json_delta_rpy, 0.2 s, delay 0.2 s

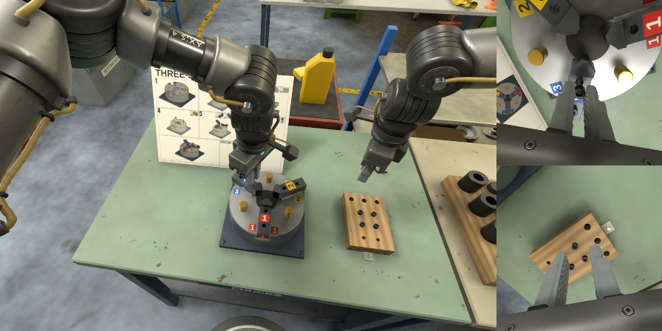R 479 -288 172, 0 0 -100, 86 -51 0, 25. L 483 -13 149, 1 0 -100, -78 62 -1, 12. Base. Camera 125 -1 647, 62 0 -78, -1 -100 0

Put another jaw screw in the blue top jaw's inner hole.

{"left": {"position": {"x": 0.0, "y": -0.1, "z": -6.1}, "grip": 0.00}}
